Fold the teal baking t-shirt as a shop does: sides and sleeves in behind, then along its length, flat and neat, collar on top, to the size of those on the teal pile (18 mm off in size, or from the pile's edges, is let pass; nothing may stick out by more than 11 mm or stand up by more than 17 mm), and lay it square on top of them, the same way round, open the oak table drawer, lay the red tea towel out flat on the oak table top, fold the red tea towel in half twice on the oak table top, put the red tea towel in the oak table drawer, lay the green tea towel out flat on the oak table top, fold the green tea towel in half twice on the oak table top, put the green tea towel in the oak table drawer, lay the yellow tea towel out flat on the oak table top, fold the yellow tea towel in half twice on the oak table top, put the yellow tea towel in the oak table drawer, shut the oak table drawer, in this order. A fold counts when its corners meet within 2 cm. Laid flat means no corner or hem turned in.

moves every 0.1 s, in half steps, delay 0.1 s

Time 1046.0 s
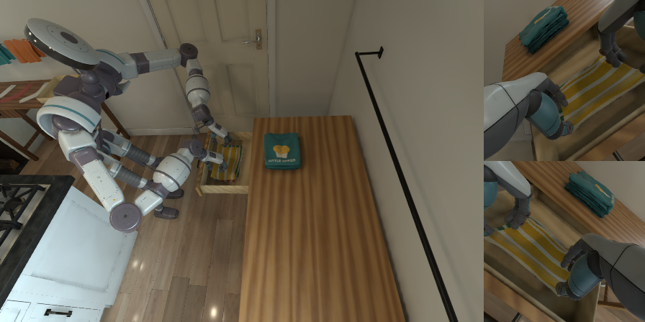C554 R428781444484599499599516503038t521529653i530587655m506587655e351717343 L431783493485599503403485521038t522471653i530413655m506413654e389693607

R532484494500500488500 L535486497498500489500
R534490496500500488500 L538494496498500489500
R537494495500500488500 L541496495498500489500
R535496497500500488500e506498502 L538498496497500491500
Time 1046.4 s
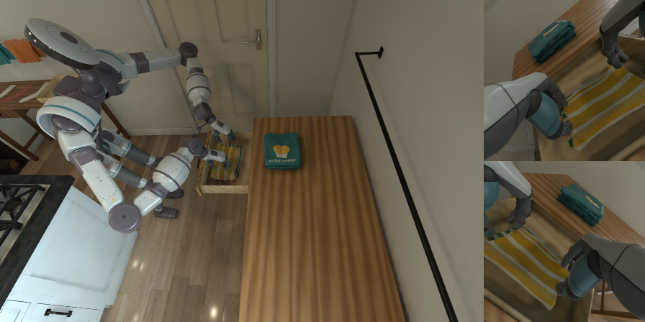C554 R434777443492600499600508503038t521529653i530587655m506587655e351717343 L438781493493600501402493521038t522471653i530413655m506413654e390693606

R533498497501500491500 L535498497498500492500e506498494
R525498497502500494500 L527500498500500493500
R519500496500500496500 L520500499499500494500
R509500497 L510500499
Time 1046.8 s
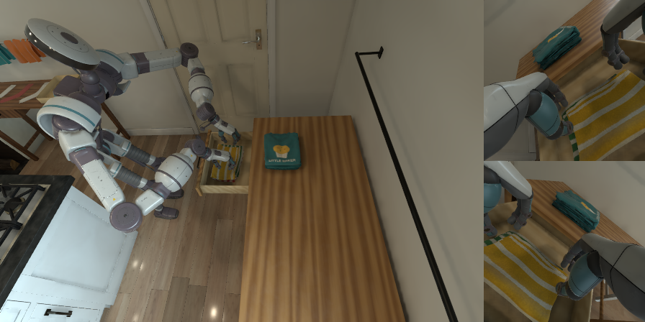C554 R441777442499600500600501504038t521529653i530587655m506587655e352716344 L446780492499600500402499521038t522471653i530413655m506413654e391693605

hold
hold
hold
L506510499501500503500
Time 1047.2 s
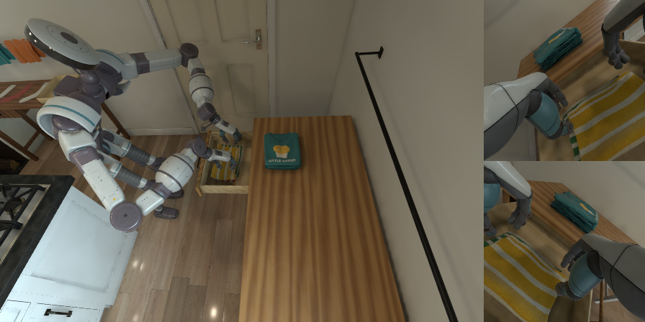C554 R443777442500600500600500504038t521529653i530587655m506587655e352716344 L447780492500600500402500521038t522471653i530413655m506413654e391694605

L513520499502498504500i500501500m500501500
L519530500501496506500t500497500i500502500
L520534499500496507500t500500501i500501500
L520536499502496508500t500498500i500502500m500501500e511506479
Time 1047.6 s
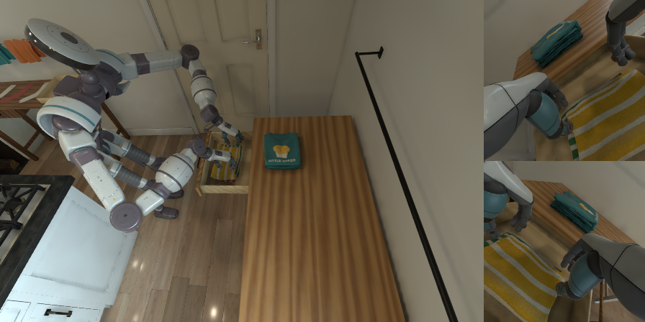C554 R443777442500600500600500503038t521529653i530587655m506587655e352716344 L450785492497600501402496519036t522470653i530414655m506413654e392695603

L517534499501496506500t500501500i500499500e511506479
L513532499
L506532499i500499500
L504526500499500497500m500499500
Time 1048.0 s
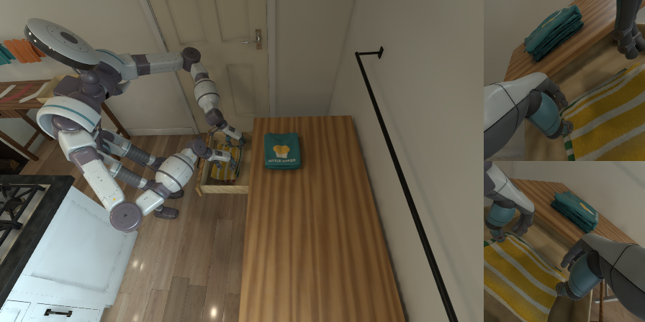C554 R443777442500600500600500503038t521529653i530587655m506587655e352716344 L453793491493600501402493517037t522471653i530413655m506414654e394697599

L500522500
L500516500499500497500
L503512499
L500508500
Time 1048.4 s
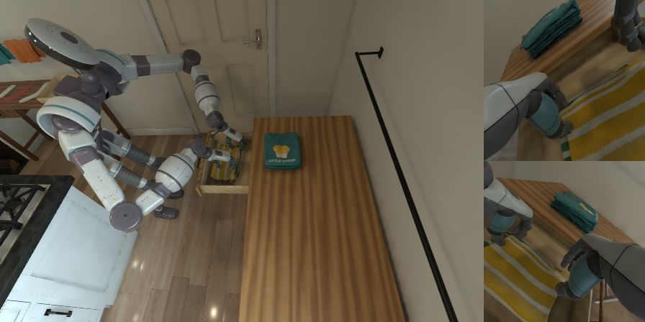C554 R443777442500600500600500503038t521529653i530587655m506587655e352716344 L453797491494600501402494517037t522471653i530413655m506413654e393701598

L500504500
L500502500
hold
hold
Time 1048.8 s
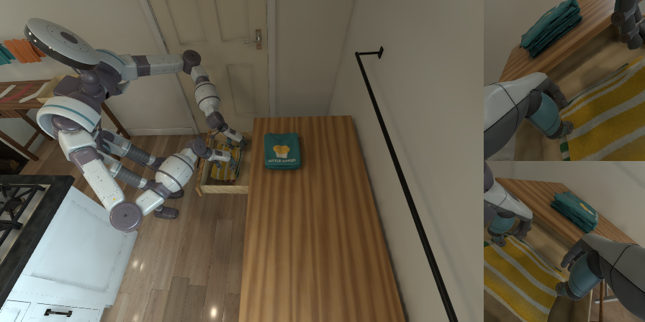C554 R443777442500600500600500503038t521529653i530587655m506587655e352716344 L453798491494600501402494517037t522471653i530413655m506413654e393701598

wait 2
L497502501499500497500
L497502501499500494500
L497502501
L497502501500500496500
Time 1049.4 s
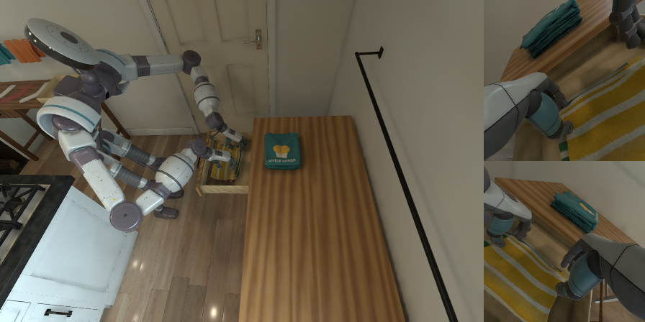C554 R443777442500600500600500503038t521529653i530587655m506587655e352716344 L453798491497600500402497517037t522471653i530413655m506413654e392702598

hold
L500502500
hold
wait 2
Lt500498500i500502500m500502500
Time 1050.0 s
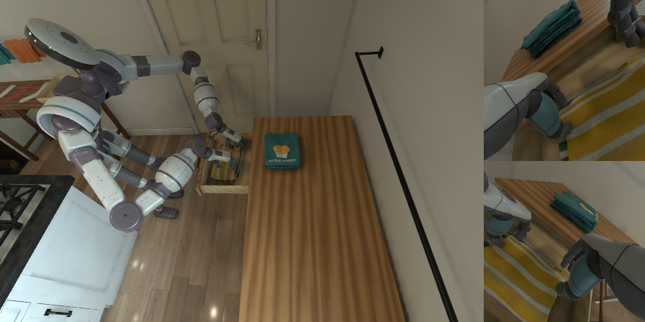C554 R443777442500600500600500503038t521529653i530587655m506587655e352716344 L453798491498600501402498517037t522471653i530413655m506413654e392703598

L503502499t500494499i500504499
L504502500499500497500t501487498i500509498m500504499
L504500500t501481496i500512497m500506498
L504500500m500506498
L506500499t501490497i500507499m500505499
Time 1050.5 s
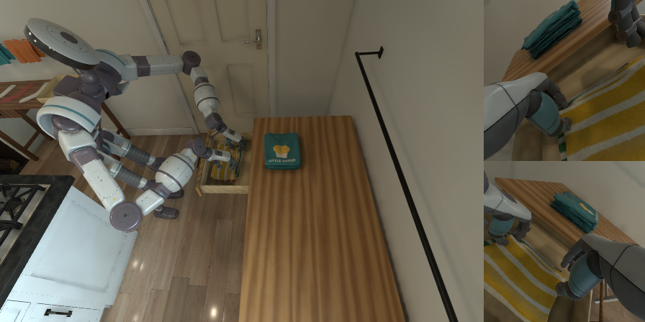C554 R443777442500600500600500503038t521529653i530587655m506587655e352716344 L454798491499600500402499517014t522456651i530424652m506419653e392703598

Lt500495499i500504500m500504500
Lt500499500i500502500
Lt499503502i500499501
Lt499505502m500501501
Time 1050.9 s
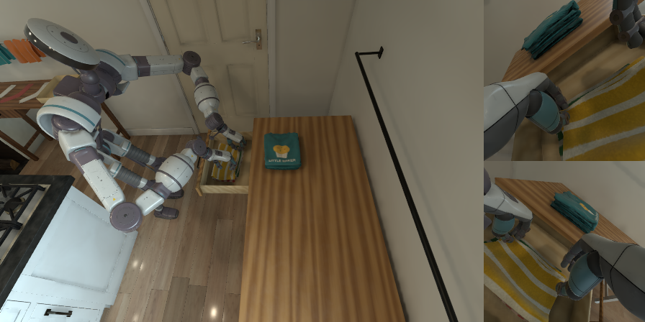C554 R443777442500600500600500503038t521529653i530587655m506587655e352716344 L454799491499600500402499517004t523450649i530428652m506423653e392703598

Lt499506502i500497501m500500501
Lt499505502i500498501
Lt500504501
Lt500504501i500499501
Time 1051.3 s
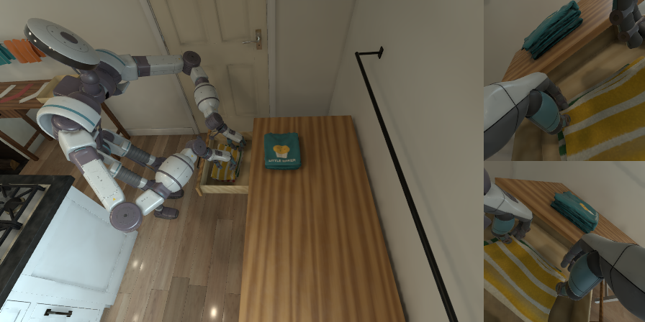C554 R443777442500600500600500503038t521529653i530587655m506587655e352716344 L454798491499600500402499517011t522456652i530425653m506424654e392703598

Lt500503501
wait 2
Li500499500
Lt500502500
L501500498499500494500t500503501i500498501m500498501e501498503
L503498499498500489500t500506501i500495501m500496501
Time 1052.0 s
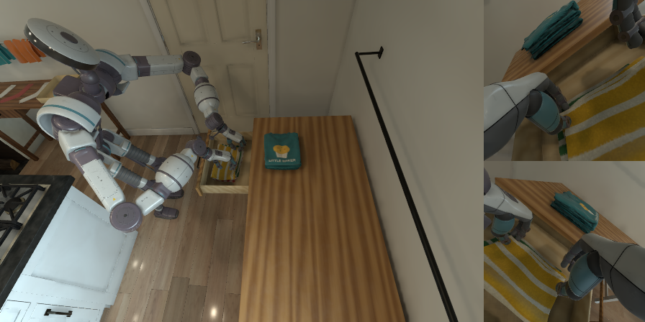C554 R443777442500600500600500503038t521529653i530587655m506587655e352716344 L454798491500600500402500517015t521459652i530424654m506423654e392703598

L504496500498500489500t500507500i500494500m500494500
L504496500499500490500t500502500i500499500m500499500
L504496498t500504500i500498500m500498500
L504496498
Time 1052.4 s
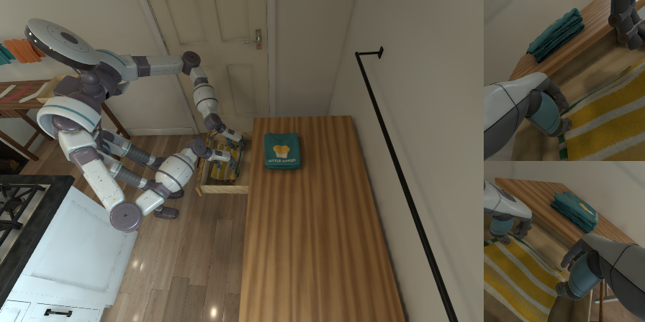C554 R443777442500600500600500503038t521529653i530587655m506587655e352716344 L455798491507600499402507517024t521464653i530420655m506419654e391704599

L506494499500500504500t500506500i500494500m500494500
L506490499501500510500
L503480499
L497472501501500503500
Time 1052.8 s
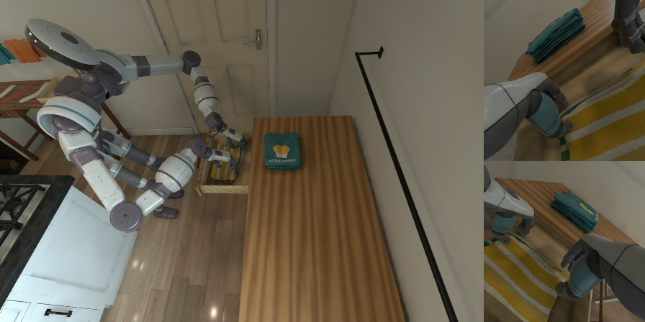C554 R443777442500600500600500503038t521529653i530587655m506587655e352716344 L456796490503600499402503517035t521470653i530414655m506414654e392703598

L492464502e502476508
L490458501
L490458501
L488464500
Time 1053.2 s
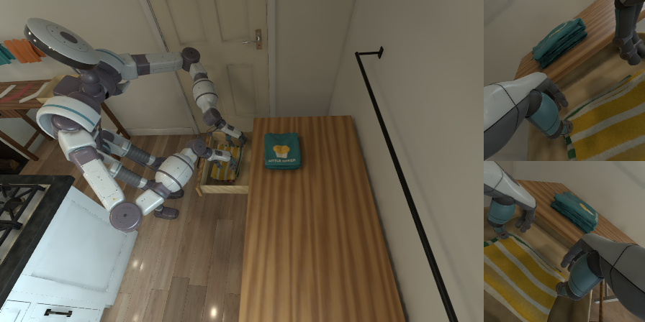C554 R443776442500600500600500503038t521529653i530587655m506587655e352716344 L455788491503600499402503517036t521470653i530414655m506413654e392698600

L493470500
R500500500 L494480501
hold
hold
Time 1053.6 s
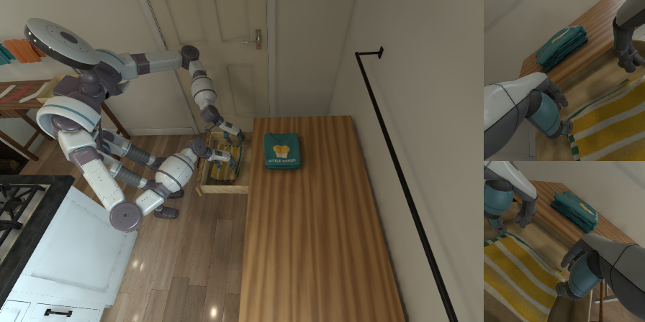C554 R443777442500600500600500503038t521529653i530587655m506587655e352716344 L453782491503600499402503517036t521470653i530414655m506413654e392696602

hold
R500494500501500498500 L494484498499500497500e502488504
R498488499 L487466499499500494500
R497480498500500496500 L478448498498502492500
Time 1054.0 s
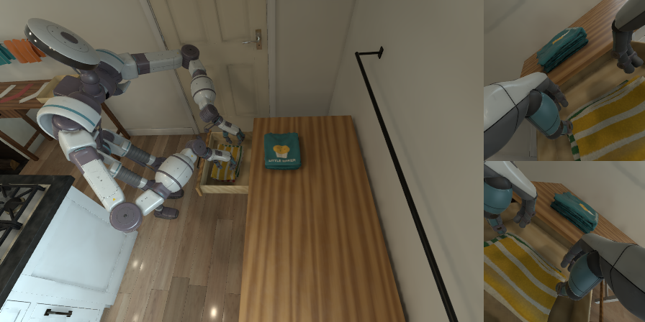C554 R443776442500600500600500503038t521529653i530587655m506587655e352716344 L452780491504600499402504517036t521470653i530414655m506413654e392695602

R494474498 L470442495499502490500
R492474497500502496500 L463448495498500489500
R493474496500502496500 L458462495499500487500e491494513
R492478495500500496500 L452476493498500484500m500501500e492504509
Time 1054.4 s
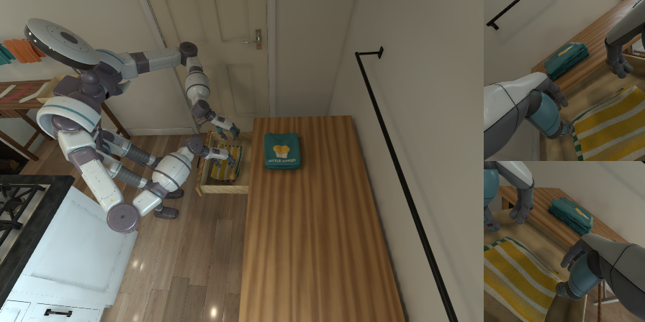C554 R441771441504600501600496503038t521529653i530587655m506587655e351715342 L446768490512599497402513518036t521470653i530414655m506413654e390693606

R492476495500500496500 L446482491497498482500e488516507
R490478494500500496500 L436488492497498479500e487526506
R490476494499498494500 L431488489497498479500i500501500e489530502
R484482495 L427494488497500479500t500499500e489538495
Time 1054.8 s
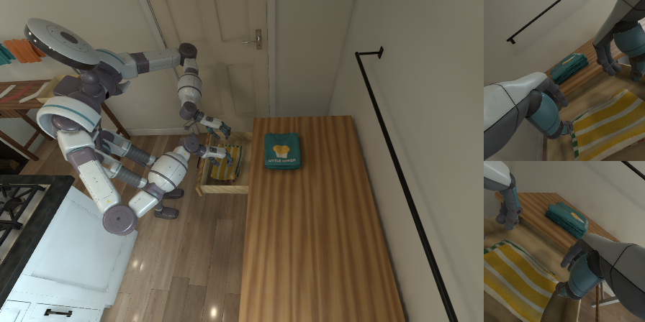C554 R440766440507600501600493503038t521529653i530587655m506587655e349713340 L434764488527596495405527516036t521470653i530414655m506414654e387695608

R484480492500500496500 L426494486498500477500e492540490
R482482491500500496500 L426498486497498479500e494546484
R482482491500498496500 L429502485497498479500e495550478
R482482491500498496500 L430506483498498477500e497554472
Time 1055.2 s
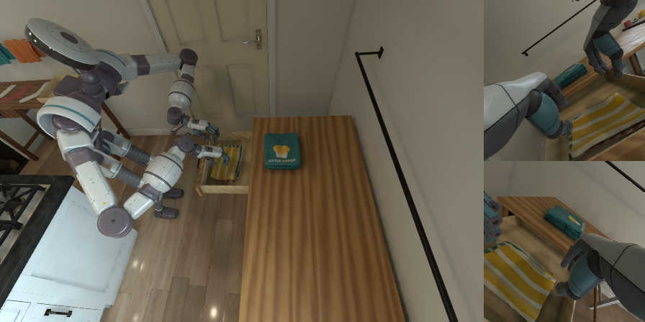C554 R436761438511599501599489504038t521529653i530587655m506587655e346711337 L419762485542591493411542515035t521469653i530415655m506414654e385703607

R482482491500500496500 L433510483498498477500e497558465
R483482489500500496500 L434516481498498477500e495562459
R481484488500498496500 L433524478498498477500i500501500m500501500
R483482489500498496500 L434526477498498477500t500498500i500503499e469588459
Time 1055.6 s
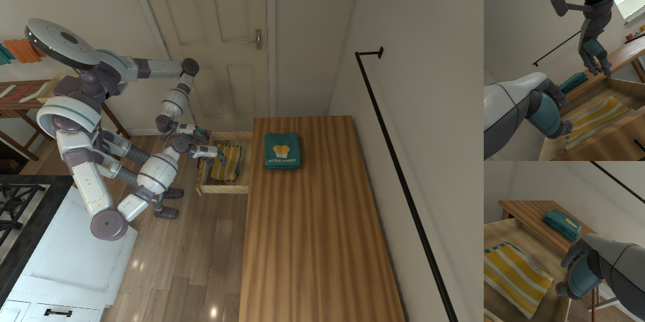C554 R432757436515599501599485505038t521529653i530587655m506587655e340708332 L404764481558581491420559512034t521469653i530415655m506415654e384719598

R481484488500500496500 L439530477498496477500t500500501i500501500e447602468
R480484490500500496500 L444536480498496477500e436600473
R481484488500498496500t500499500i500501500m500501500 L448538481498498477500t500499500m500501500e437588476
R484484487500498496500 L457542482497498479500t500499500e438576482
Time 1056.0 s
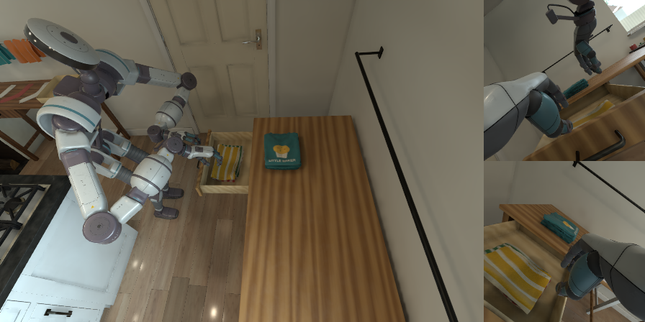C554 R428754434518598501598482505038t521529653i530587655m506587655e337707330 L393769477569572491429570509033t521469654i530416655m506415654e375735593

R484484487500498496500 L464544482497498482500i500501500e434568484
R484484485499498494500m500501500 L469554485500496486500e424566489
R484484485t500499500i500501500 L471562486499496487500e417564492
R485486486500498496500 L476562489498498489500e421556494
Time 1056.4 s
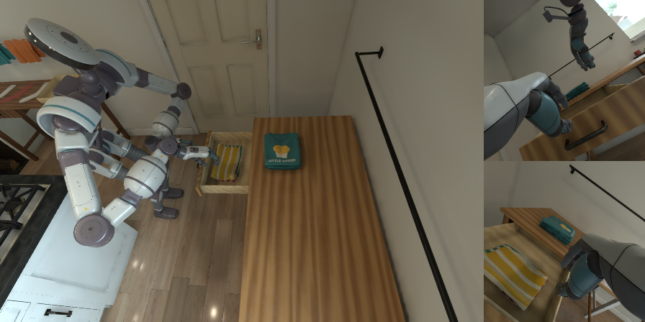C554 R425750430522598501597478507040t521528653i530588655m506589655e331703325 L385780473578561492439579506031t521468654i530417655m506416654e356753589

R488488490 L482558491499498490500t500499500e434544496
R492492490 L490546494500500493500e451530495
R497494493501500498500 L493532496499500494500e466518497
L497516498e482508498
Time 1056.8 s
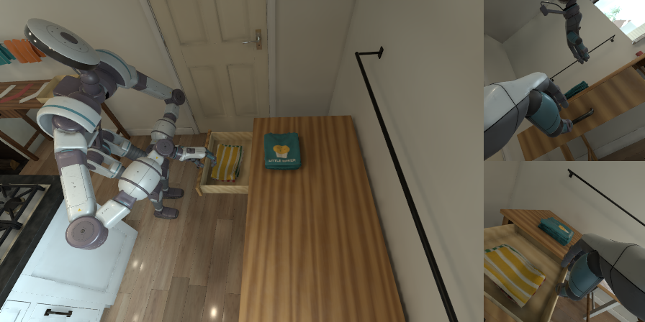C554 R423748428524597502597476507041t521527653i530589655m506589655e328701324 L383789472582557492443582505031t522467654i530417655m506416654e346760589

Le494502498
hold
hold
L507504500m500501500
L513510499t500499500i500501500
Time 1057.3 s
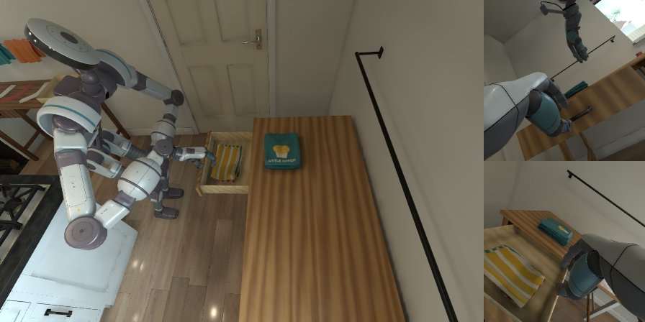C554 R423747428524597502597476507041t521527653i530589655m506589655e327700323 L382790471582556492444583505030t522467654i530417655m506416654e344761588

L518514497
L523516498i500501500
L524516499m500501501
L524516499t500499500i500501500
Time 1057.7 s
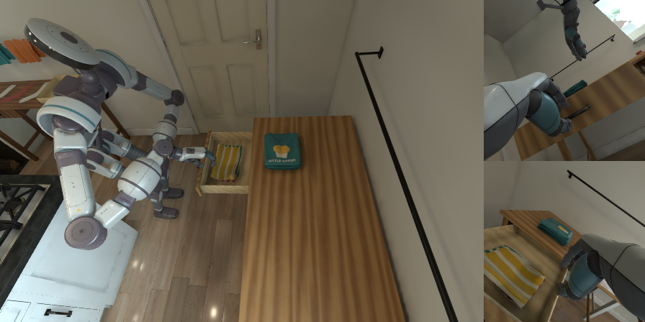C554 R423747428524597502597476507041t521527653i530589655m506589655e327700323 L387793471582556492444583505029t522466654i530418655m506417654e345761588

L523516498m500501500
L518514497e512498493
L513510499
L510506499500500500500
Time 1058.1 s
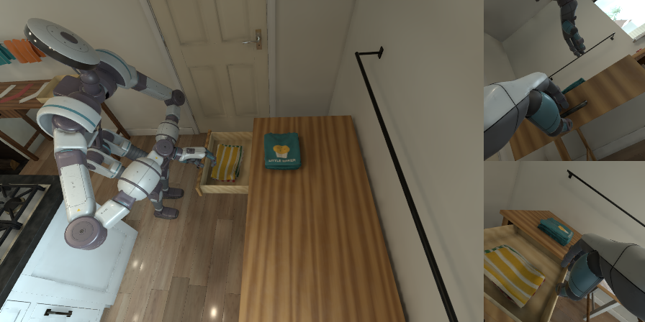C554 R423747428524597502597476507041t521527653i530589655m506589655e327700323 L391796471582556492444583505027t522466654i530419655m506418655e346760587

hold
hold
R498500499 L500500500
hold
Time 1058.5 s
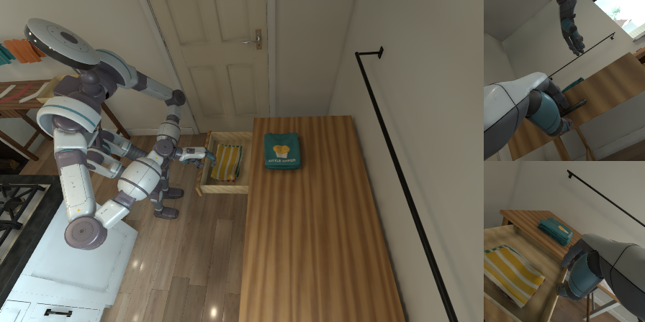C554 R423747428524597502597476507041t521527653i530589655m506589655e327700323 L392797471582556492444583505027t522466654i530419655m506418654e347760587

R500500500 Lt500497500i500502500m500502500
Lt500494500i500506500m500505500
Lm500505500
Lt499494500i500506500m500505500
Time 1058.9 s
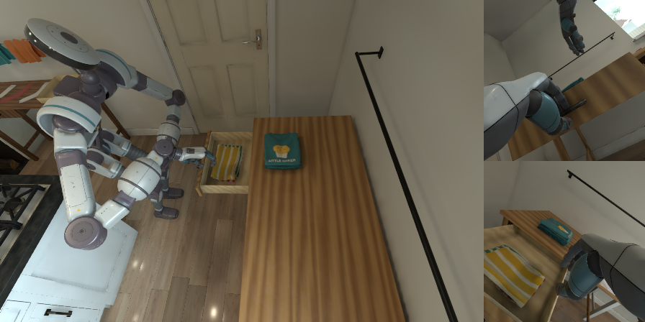C554 R423747428524597502597476507041t521527653i530589655m506589655e327700323 L392797471582556492444583505018t522461654i530423655m506422655e347760587

Lt499495500i500506500m500505500
Lt500495500i500506500m500505500
Lt500494500i500506500m500505500
Lt500497500i500506500m500505500
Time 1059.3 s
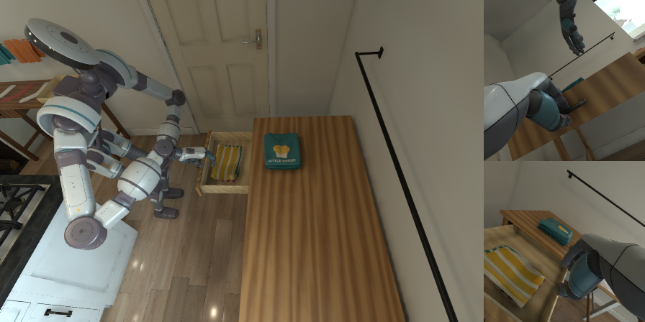C554 R423747428524597502597476507041t521527653i530589655m506589655e327700323 L392797471582556492444583505006t521456654i530430655m506428655e347760587

Lt500500499i500506500m500505500
Li500502499m500505500
Lt501491498i500506498m500501499
Lt502479494i499512495m500503497
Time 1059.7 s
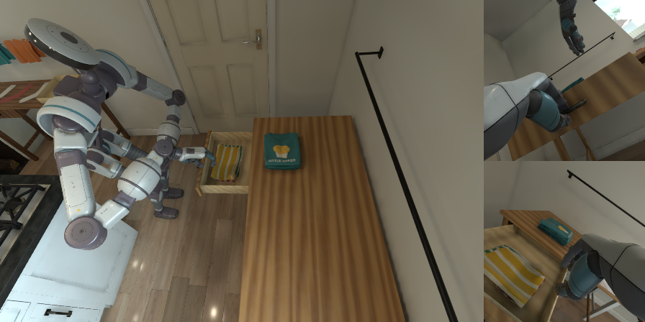C554 R423747428524597502597476507041t521527653i530589655m506589655e327700323 L392797471582556492444583505003t521457653i530433655m506433655e347760587

Lt503470489i499518492m501506496
Lt503469488i499520491m501508496
Lt503471488
hold
hold
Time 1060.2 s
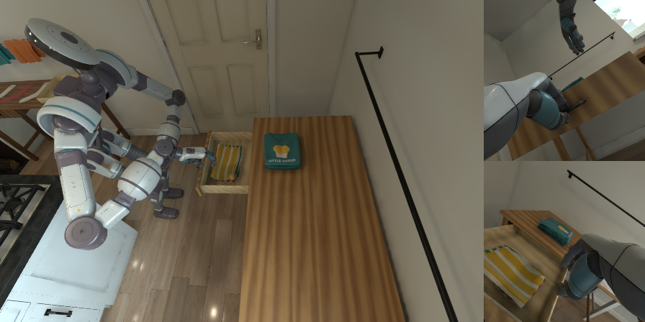C554 R423748428524597502597476507041t521527653i530589655m506589655e327700323 L393798471582556492444583505000t522452653i531434655m506434653e347760587

hold
L500496500
L504496498
L511496498
L518494497
L525494497
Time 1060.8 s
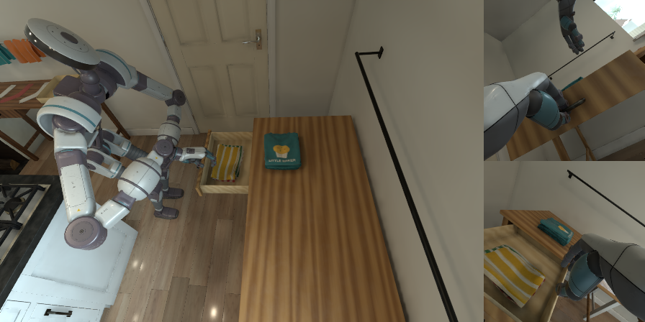C554 R423747428524597502597476507041t521527653i530589655m506589655e327700323 L394798470582557492444582505000t521451653i531438653m507438651e347760587

L534492498t504472488
L541492495
L548492495
L550492496500500504500
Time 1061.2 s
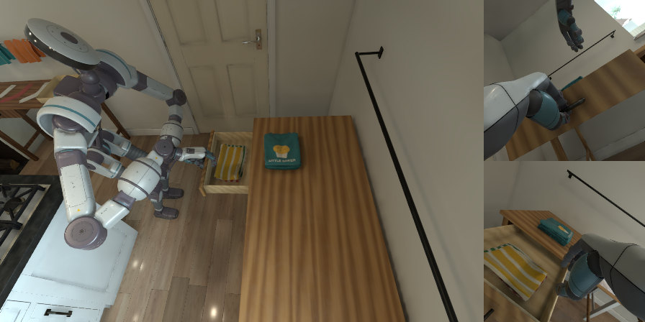C554 R423747428524597502597476507041t521527653i530589655m506589655e327700323 L401798470582556493444583505000t521451653i531439653m507439651e349760586

L550492496
L550494496500500504500
L551494495
L551494495501500503500
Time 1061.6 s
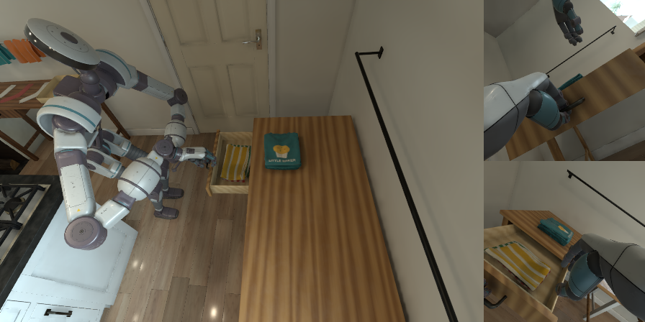C554 R423747428524597502597476507041t521527653i530589655m506589655e327700323 L411799469581559493442581505000t521450652i531439653m507439651e352758586

L551494495
L550494496
L550494496
L550494496
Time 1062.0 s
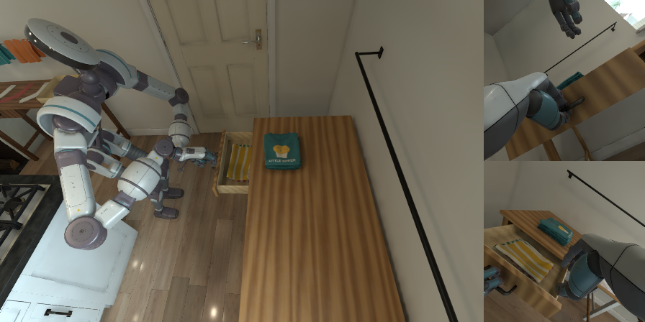C554 R423747428524597502597476507041t521527653i530589655m506589655e327700323 L421799468580559493441581506000t521450652i531439653m507439651e355757584

L553494496
L553494496
L550496496
L550496496
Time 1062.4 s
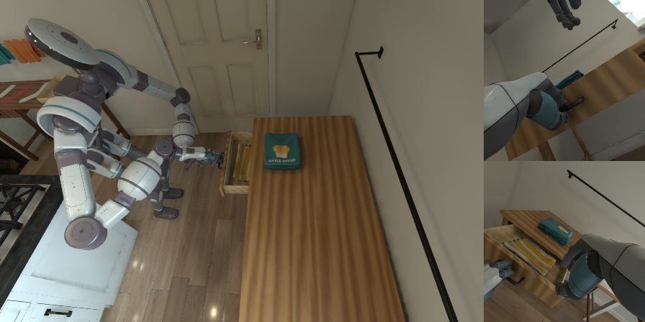C554 R423747428524597502597476507041t521527653i530589655m506589655e327700323 L431799467580559493441581506000t520450652i531439653m507439651e358756582

L550494496
L553494496
L551496495
L550496496
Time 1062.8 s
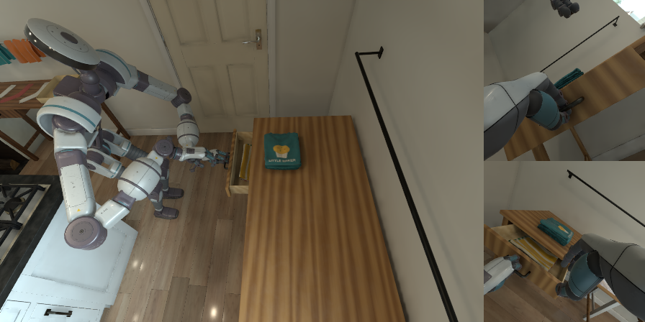C554 R423747428524597502597476507041t521527653i530589655m506589655e327700323 L442800466581559493441581506000t520449652i531439653m507439651e361755579

L550496496
L552496498
L553496496
L548496495
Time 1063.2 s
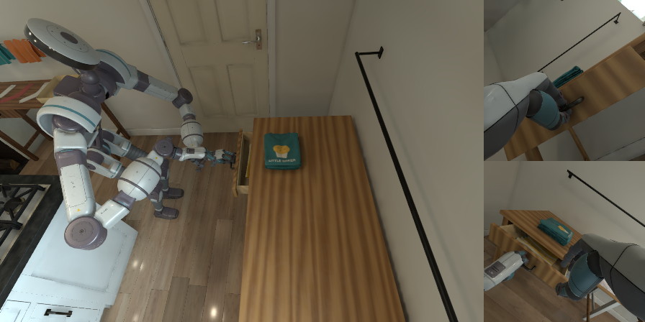C554 R423747428524597502597476507041t521527653i530589655m506589655e327700323 L451800465580559493441581506000t520449652i531439653m507439651e364755577

L545498496
L540496497
L537496498
L530498498
